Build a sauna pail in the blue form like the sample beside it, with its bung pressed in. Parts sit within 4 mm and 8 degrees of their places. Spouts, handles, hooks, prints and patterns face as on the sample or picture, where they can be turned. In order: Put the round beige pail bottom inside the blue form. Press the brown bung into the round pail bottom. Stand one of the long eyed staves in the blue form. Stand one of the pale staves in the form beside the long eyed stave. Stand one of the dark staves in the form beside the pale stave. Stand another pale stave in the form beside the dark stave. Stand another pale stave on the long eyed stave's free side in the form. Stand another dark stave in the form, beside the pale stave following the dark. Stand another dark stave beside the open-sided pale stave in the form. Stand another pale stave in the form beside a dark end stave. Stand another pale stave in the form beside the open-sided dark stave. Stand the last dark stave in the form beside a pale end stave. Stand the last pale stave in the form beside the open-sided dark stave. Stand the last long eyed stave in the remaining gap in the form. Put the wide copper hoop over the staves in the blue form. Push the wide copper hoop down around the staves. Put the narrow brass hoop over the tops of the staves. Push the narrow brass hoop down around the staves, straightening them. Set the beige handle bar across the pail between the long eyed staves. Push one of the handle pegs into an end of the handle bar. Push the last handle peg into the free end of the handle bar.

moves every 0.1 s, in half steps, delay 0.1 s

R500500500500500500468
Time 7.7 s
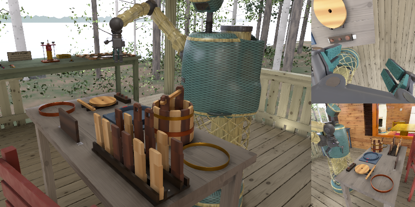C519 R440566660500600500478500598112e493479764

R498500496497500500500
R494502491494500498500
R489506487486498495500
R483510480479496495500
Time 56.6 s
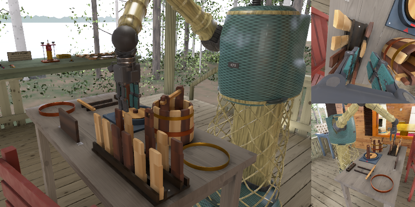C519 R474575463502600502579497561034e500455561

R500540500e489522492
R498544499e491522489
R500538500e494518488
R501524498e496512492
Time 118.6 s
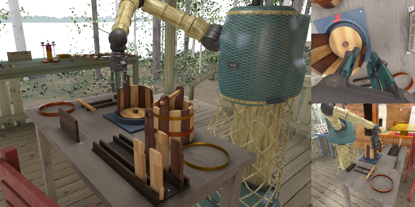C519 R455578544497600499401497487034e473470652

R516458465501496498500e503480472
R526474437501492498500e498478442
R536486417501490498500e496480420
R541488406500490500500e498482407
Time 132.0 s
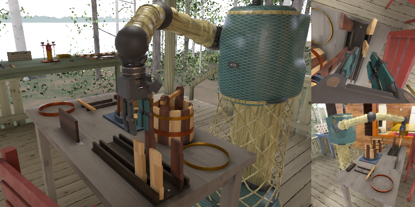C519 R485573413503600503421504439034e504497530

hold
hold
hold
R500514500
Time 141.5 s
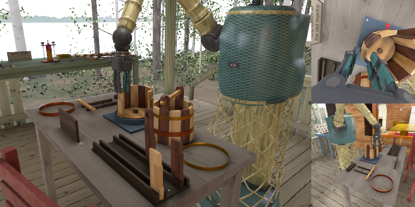C519 R460574534496600498579504562034e504428606

R517458463
R527476436501500498500
R535484414e514502443
R543488403501500498500e513506435
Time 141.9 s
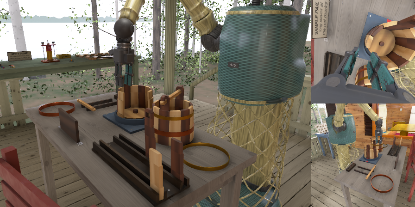C519 R465567521496600499579504562034e507427600

R545488401e515508432
R546488400500500497500
R544488399
R545488397e519514430
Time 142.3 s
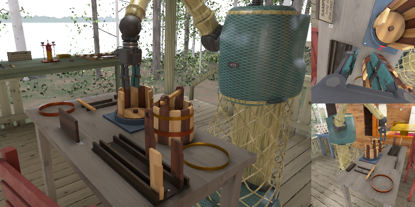C519 R475565500498600500579502562034e511429584

R547486398501500498500e518516434
R546488400e518520434
R544488399500500497500
R544488399
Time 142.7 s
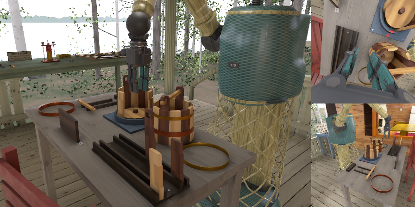C519 R485562478499600501579501561034e516433569

R544486399
R546488400498500499500e523528435
R546490400e520534435
R543496400500500497500e522540432
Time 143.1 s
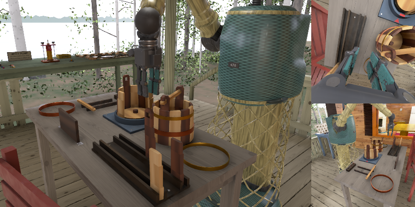C519 R494559456500600501579500561034e522439554

R544498399e526544427
R545500397e526548427
R544506399500500500500e527552428
R542522405e526562427
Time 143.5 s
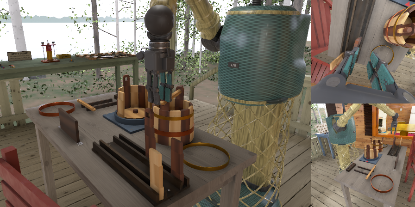C519 R504559434501600502579498561034e527450538

R538542414500500497500
R533556428
R524558443
R517546460
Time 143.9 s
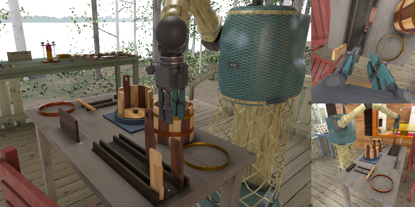C519 R510568419502600502579497561034e531461527

R510532475
R505516489
hold
R499498502500500500500
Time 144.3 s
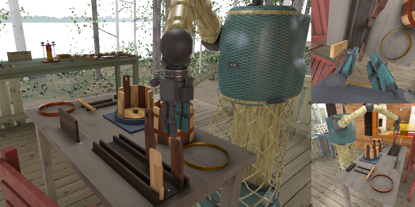C519 R513574414502600502579497562034e533469521

hold
hold
R500500500
hold
R500506500e489508502
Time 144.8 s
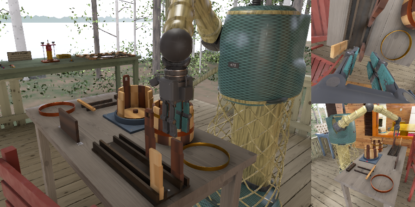C519 R513574414502600502579497562034e533469521

R500520500e475518504
R498534499e474526501
R498542499e486526495
R501540498e493524493
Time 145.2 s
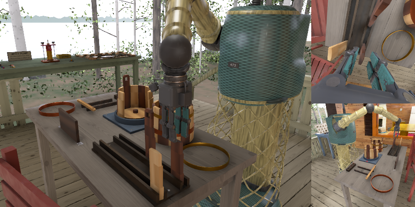C519 R512580414502600502579497562034e529474521

R503532500
R500520500
hold
hold
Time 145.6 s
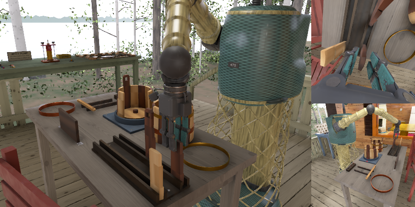C519 R512585414502600502579497562034e528476520

hold
hold
R502500501500500500466
hold
hold
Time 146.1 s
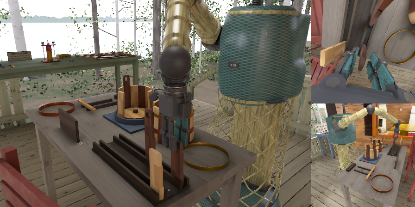C519 R512585414502600502579497562018e528476520

hold
R500496500
R500484500
R500466500
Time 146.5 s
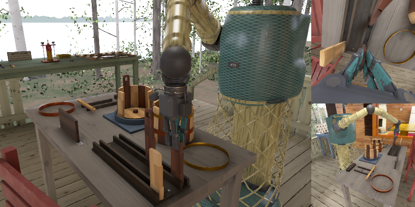C519 R512585414502600502579497562011e529476521

R499448502
R496440502500498500500
R488452503500490500500
R478470506500482500500
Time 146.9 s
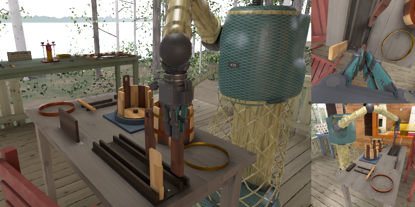C519 R512574414502600502578497563011e529470523

R466486510500474500500
R458494514500468500500e463510517
R457498515500464500500
R454500516498462499500
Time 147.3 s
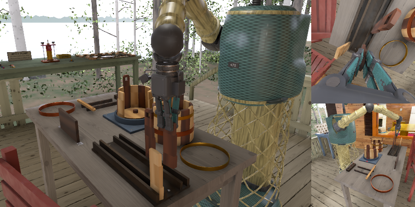C519 R504571416502600502563497577011e523471526

R457500518498462499500
R456500520500462500500
R456498523500462500500
R457498525500462500500
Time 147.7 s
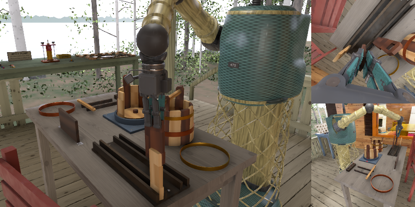C519 R495571420501600502538497592011e516473531

R458498527500462500500
R460500528500462500500e466504527
R463500530500462500500e464504526
R462500532500462500500e465500531
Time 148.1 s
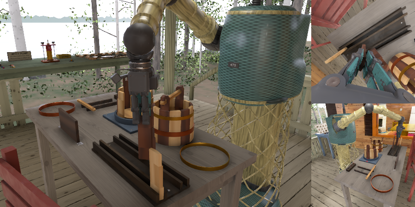C519 R487571425501600503514497599011e510473535

R465498534500462500500e466498532
R467498535500462500500
R467500538500462500500
R469500539500462500500
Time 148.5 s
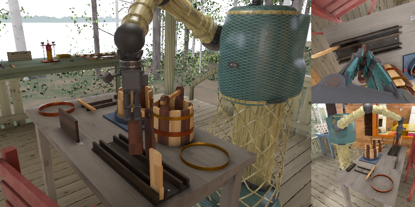C519 R478571434500600503482497598011e501472544

R473498540500462500500
R477498542500462500500
R479498542500462500500e468494544
R478498544500462500500e467496545
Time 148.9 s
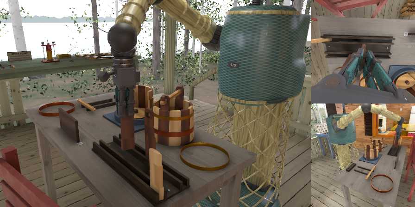C519 R472572443499600502455497589011e495470552

R480498545500462500500e471494546
R484498545500462500500e474492546
R487498545500462500500e474492546
R487498548500462500500e473494547
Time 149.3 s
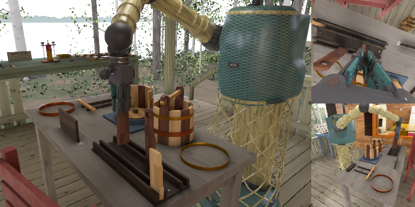C519 R468571452498600502431497572011e489469563

R489500549503462500500e475496548
R491500550503462500500
R493498547500462500500
R495498548500462500500
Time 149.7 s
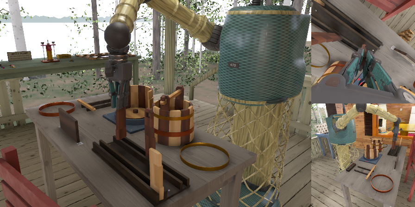C519 R466572463497600502413497550011e484467573

R496498549500462500500
R499500549501462498500
R499500549500462500500e477502555
R499498549500462500500e476504557
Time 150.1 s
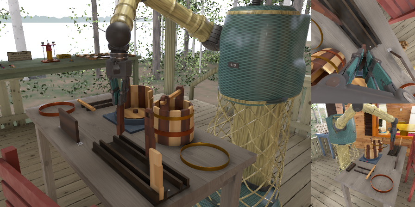C519 R465571474497600501403497523011e479467584

R501498550500462500500
R502498548501462498500
R505498548501462498500
R505498548500462500500
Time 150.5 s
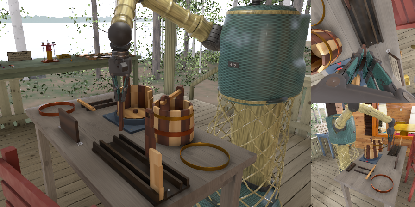C519 R465571483497600500400497498011e476467593

R506500549500462500500e484508555
R506500549500462500500
R506500549500462500500
R507498547500462500500
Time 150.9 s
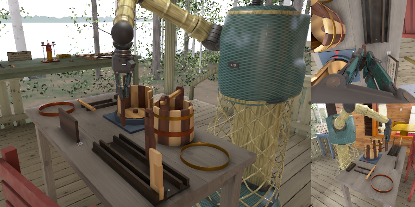C519 R467571495497600499406497466011e473467608

R512498548503460500500
R509500549503460500500e490510552
R509500549500462500500e489514556
R512500548500462500500e492512556
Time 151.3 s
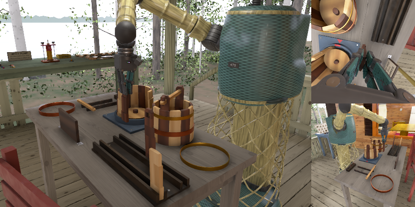C519 R469571505497600498420497440011e471469619

R512498548500462500500
R513498547501462498500
R513498547501462498500
R513500547500462500500
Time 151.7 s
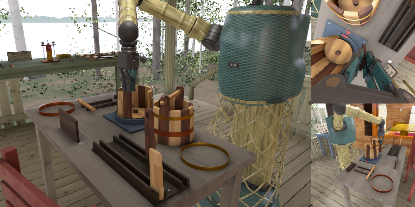C519 R471571514498600498437497422011e470471628

R513500544500464500500e497516552
R512500541500468500500
R505502534500474500500
R498506526502480501500
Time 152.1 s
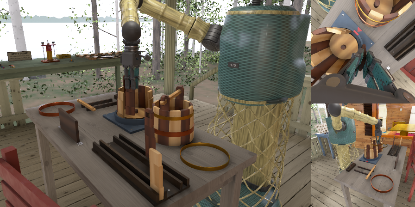C519 R474572525499600497463496407011e470474641

R487512515503488500500
R480516507
R486510502500498500500
hold
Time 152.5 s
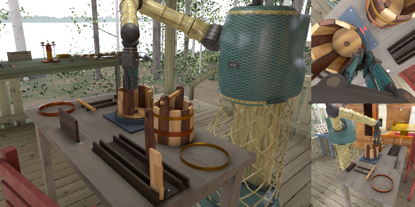C519 R470574528499600498470498405011e469476643

R502498501
hold
R500504500500502500500
R497518500497506500500
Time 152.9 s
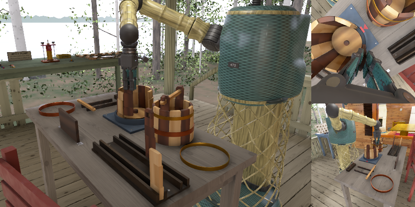C519 R470574528499600497470497405011e469476643

R497532500497510500500e493518500
R496536502498508499500
R496534502500506500500
R499528502500506500500
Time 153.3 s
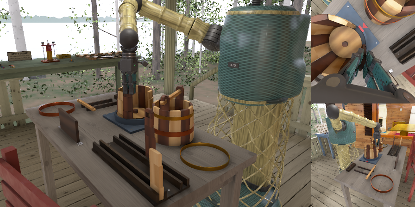C519 R470580529499600496466496406011e468479643

R500520500
R500510500499502502500
hold
hold
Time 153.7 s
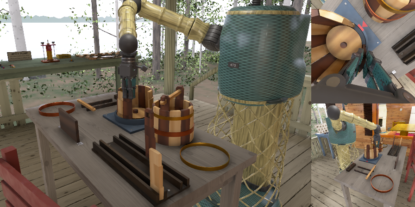C519 R469585529498600496463495407011e467480642

hold
R500498500500500500523
hold
hold
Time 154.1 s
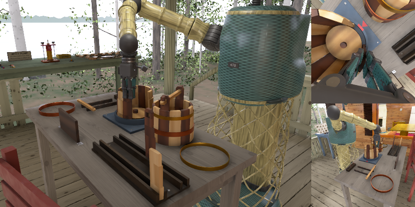C519 R469585529498600496463495407023e467480642

hold
R501498498
R501486498
R501468498
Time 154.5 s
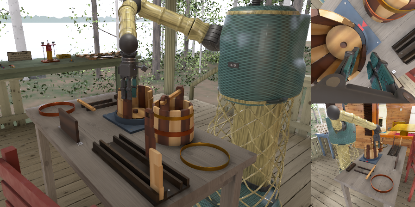C519 R469584529498600496463495407034e468479642

R503446500e508484513
R502436497e509482511
R504442481501502498500e508478489
R509458460503504500500e505476462
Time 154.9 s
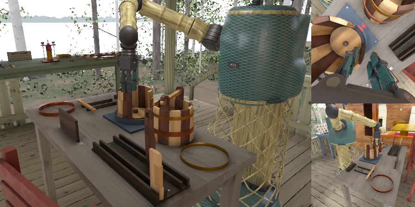C519 R469573528498600495462495408034e469475644

R515474432503508500500e502478432
R519482410501510498500e503478408
R520486398500510500500e505480395
R523486393500512500500e507484391
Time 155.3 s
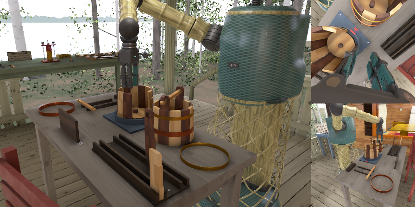C519 R472567513499600497457497410034e470470625

R524484392500512500500e511488389
R523486393500512500500e514492392
R522486392501512498500e520494394
R522486392501512498500e524498396
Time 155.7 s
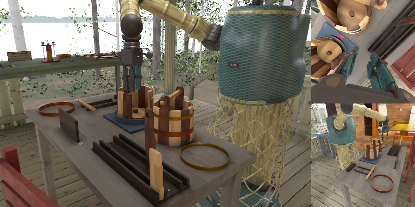C519 R477564490499600498449498414034e473468602

R523484393500512500500e527502398
R522484395500512500500e529504400
R522486392500512500500e531510399
R522486392500514500500e536512400
